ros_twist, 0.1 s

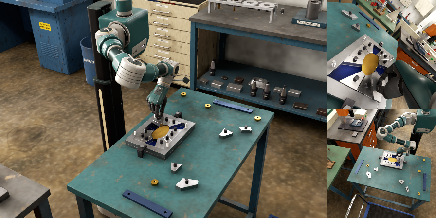R 332 -193 56, -1 -2 -100, -10 -99 2, 0, tips 15 37 125, 16 59 126, 7 45 63, -10 42 56, -22 41 51. Base. Camera 1051 -1425 993, -42 74 -53, 88 48 -3

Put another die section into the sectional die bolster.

twist: {linear: {x: 0.012, y: 0.001, z: -0.024}, angular: {x: 0.00, y: 0.00, z: 0.00}}
gripper: {position: 0.000}
thumb: {thumb_x: 0.000, thumb_y: 0.000, thumb_z: 0.000}
index: {index_x: 0.000, index_y: 0.000, index_z: 0.000}
middle: {middle_x: 0.000, middle_y: 0.000, middle_z: 0.000}
ring: {ring_x: 0.000, ring_y: 0.000, ring_z: 0.000}
little: {little_x: 0.000, little_y: 0.000, little_z: 0.000}
cmd_vel: {linear: {x: 0.000, y: 0.000}, angular: {z: 0.00}}
